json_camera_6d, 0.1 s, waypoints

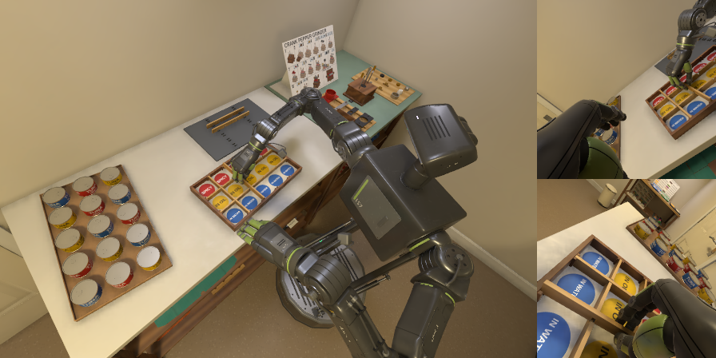R -103 3 995, -20 63 75, -67 47 -57, 2, tips 15 37 124, 24 53 125, 6 54 125, -10 41 58, -20 38 55. L -8 162 639, -30 38 87, 61 78 -13, 96, tips 15 12 123, 21 -106 124, 4 -106 125, -13 -107 122, -28 -104 102. Base. Camera 851, 12 -59 -80
{"right": {"position": [-0.103, 0.003, 0.995], "rotation": [0.711, 0.621, -0.328, -0.673, 0.467, -0.573], "gripper": 0.002, "thumb": [0.015, 0.037, 0.124], "index": [0.024, 0.053, 0.125], "middle": [0.006, 0.054, 0.125], "ring": [-0.010, 0.041, 0.058], "little": [-0.020, 0.038, 0.055]}, "left": {"position": [-0.008, 0.162, 0.639], "rotation": [0.732, -0.496, 0.468, 0.611, 0.781, -0.127], "gripper": 0.096, "thumb": [0.015, 0.012, 0.123], "index": [0.021, -0.106, 0.124], "middle": [0.004, -0.106, 0.125], "ring": [-0.013, -0.107, 0.122], "little": [-0.028, -0.104, 0.102]}, "base": [0.000, 0.000, 0.000]}

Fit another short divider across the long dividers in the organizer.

{"right": {"position": [-0.104, 0.006, 1.001], "rotation": [0.711, 0.621, -0.329, -0.673, 0.467, -0.573], "gripper": 0.000, "thumb": [0.016, 0.047, 0.120], "index": [0.023, 0.049, 0.124], "middle": [0.005, 0.048, 0.122], "ring": [-0.010, 0.041, 0.058], "little": [-0.020, 0.039, 0.055]}, "left": {"position": [-0.009, 0.161, 0.639], "rotation": [0.728, -0.497, 0.472, 0.613, 0.781, -0.123], "gripper": 0.096, "thumb": [0.015, 0.012, 0.123], "index": [0.021, -0.106, 0.124], "middle": [0.004, -0.106, 0.125], "ring": [-0.013, -0.107, 0.122], "little": [-0.028, -0.104, 0.102]}, "base": [0.000, 0.000, 0.000]}
